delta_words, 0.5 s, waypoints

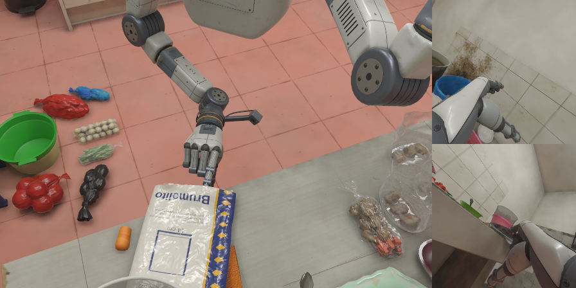R -19 705 416, -10 53 -84, -6 -85 -52, 72, tips 15 -12 123, 15 106 124, 6 43 75, -10 40 66, -21 39 60. L 402 142 237, -11 17 -98, -95 27 15, 96, tips 15 12 123, 21 -106 124, 4 -106 125, -13 -107 122, -28 -104 102. Camera 1459, 0 80 60, 100 0 0

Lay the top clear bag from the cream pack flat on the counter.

R left 7 up 22 away 13 tipnear 6 tipleft 1 close 20t500515501i500485502m501500499r500500500l501500500 L right 0
